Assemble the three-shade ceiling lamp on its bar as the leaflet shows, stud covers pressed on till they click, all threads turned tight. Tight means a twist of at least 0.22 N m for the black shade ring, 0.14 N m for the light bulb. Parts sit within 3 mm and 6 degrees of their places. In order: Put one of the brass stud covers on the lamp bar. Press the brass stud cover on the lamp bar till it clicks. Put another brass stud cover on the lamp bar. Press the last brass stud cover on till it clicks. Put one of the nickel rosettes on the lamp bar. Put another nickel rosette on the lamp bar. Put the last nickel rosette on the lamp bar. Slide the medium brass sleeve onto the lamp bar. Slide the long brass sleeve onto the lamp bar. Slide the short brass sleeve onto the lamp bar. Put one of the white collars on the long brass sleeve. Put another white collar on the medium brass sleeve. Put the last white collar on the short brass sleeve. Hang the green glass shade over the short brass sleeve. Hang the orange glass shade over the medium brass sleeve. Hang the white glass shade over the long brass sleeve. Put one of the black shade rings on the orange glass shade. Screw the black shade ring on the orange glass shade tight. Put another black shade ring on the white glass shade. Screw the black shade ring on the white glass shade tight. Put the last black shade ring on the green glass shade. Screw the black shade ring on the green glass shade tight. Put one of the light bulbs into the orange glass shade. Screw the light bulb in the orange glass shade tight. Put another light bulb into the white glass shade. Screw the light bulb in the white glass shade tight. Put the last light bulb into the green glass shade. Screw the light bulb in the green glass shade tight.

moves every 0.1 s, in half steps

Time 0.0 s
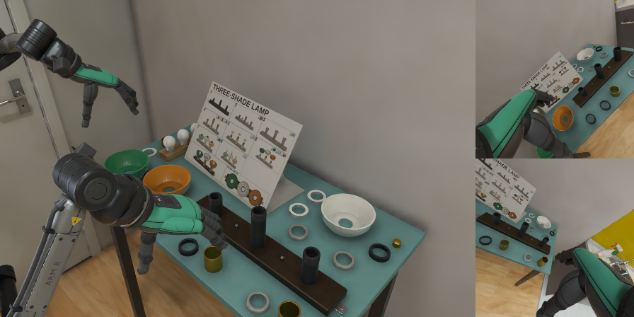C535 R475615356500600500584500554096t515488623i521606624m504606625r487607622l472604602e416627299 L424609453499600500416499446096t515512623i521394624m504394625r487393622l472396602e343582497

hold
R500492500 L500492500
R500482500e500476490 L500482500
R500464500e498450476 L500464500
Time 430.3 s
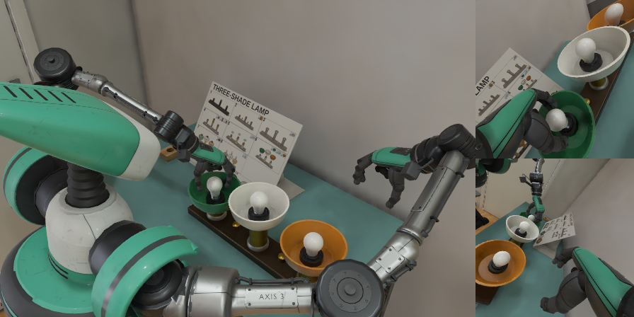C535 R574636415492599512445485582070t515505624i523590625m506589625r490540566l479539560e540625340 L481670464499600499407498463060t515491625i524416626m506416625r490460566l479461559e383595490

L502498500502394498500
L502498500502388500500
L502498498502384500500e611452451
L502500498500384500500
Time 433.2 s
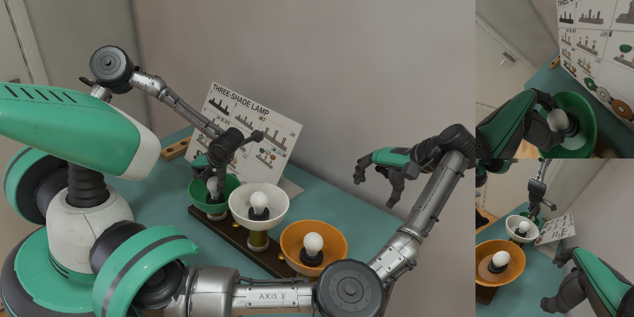C535 R574636415492599512445485582070t515505624i523590625m506589625r490540566l479539560e540625340 L481670465500600500557500418037t515479624i524427625m506428625r490460562l479461556e425588474

L502498500500586500500t501485497r500500497l500500498
L502496500500612500500t501484497m500509498r500500497l500500498e430488530
L502496500500616500500t502482496i499510498m500510497l500500498
L502498500500616500500t502480495i499511498m500511496r500499497l500499498e404506544
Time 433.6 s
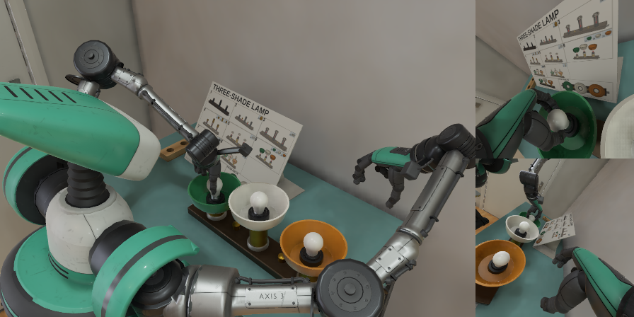C535 R574635415492599512445485582070t515505624i523590625m506589625r490540566l479539560e540625340 L481670465499600499492499400037t515479624i524427625m506428625r490460559l479461553e413587480

L502498498500616498500t502479495i498512498m500511496
L502496498500616498500l500499499e389538549
L502496498502616500500t503479495r499499499l500499499
L502496498502610500500e405556536
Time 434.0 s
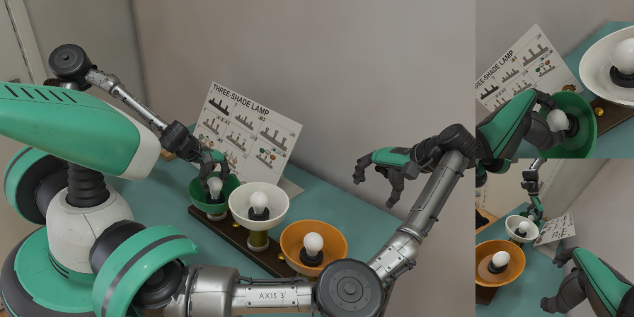C535 R574636415491599512445485582070t515505624i523590625m506589625r490540566l479539560e540625340 L481670465499600500422499437037t514479624i523428625m506428625r490459557l479459552e392594490

L502498498500604500500
L501498496500598500500t504478495r500498499l500499499
L501496496500594500500
L501498496500592500500e482570527
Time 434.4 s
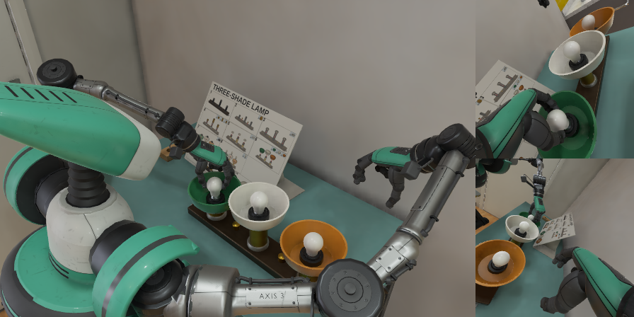C535 R574635415492599512445485582070t515505624i523590625m506589625r490540566l479539560e540625340 L482670465499600501400499502037t515479624i523428625m506428625r490457556l478458551e380605495

L499498496498594500500e505584530
L497498496498596500500
L499498496500604500500
L499498496500612500500
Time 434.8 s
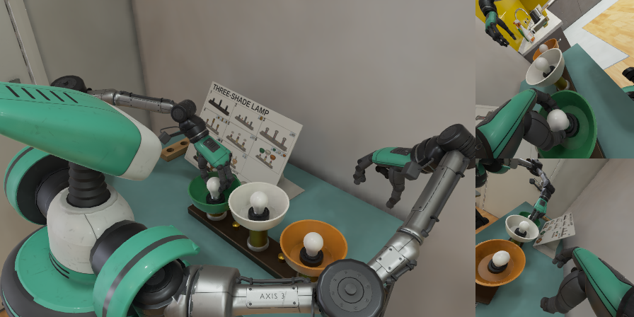C535 R574636415492599512445486582070t515505624i523590625m506589625r490540566l479539560e540625340 L482670465500600501423499564036t516480624i523428625m506429625r490457556l478458551e384618500

L497498496500616500500e584520506
L497498496500618500500
L497498496500618502500
L498496498500616502500e607506482
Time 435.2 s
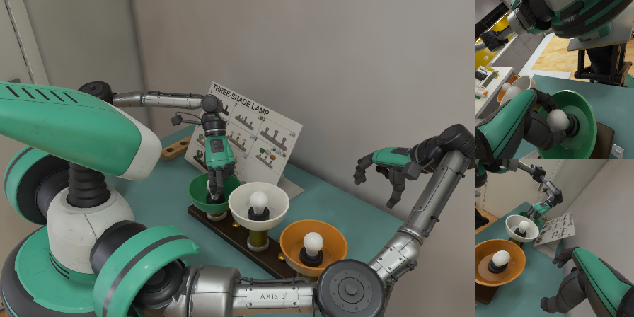C535 R574636415492599512445486582070t515505624i523590625m506589625r490540566l479539560e540625340 L482670465500600500494500600036t516480624i523428625m506429625r490457556l478458551e402623500

L498496498500616502500
L498496498500616500500t501478495i499510498m500510497e596494468
L500496498502616500500t500484496i500508498m500507498e587486463
L500496500502616500500t500481496i500509498m500508498e572458458
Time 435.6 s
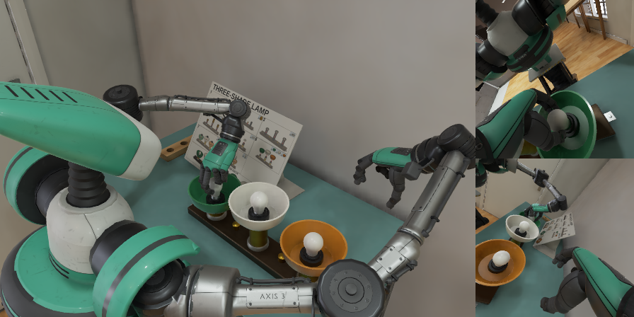C535 R574636415492599512445485582070t515505624i523590625m506589625r490540566l479539560e540625340 L482670465501600499560501580037t516480624i523428626m506429625r490457556l478458551e421622494

L500496500502584502500t500479495i499511498m500510497e549452464
L500496500502540502500t500478494
Li498512497m500511496
hold
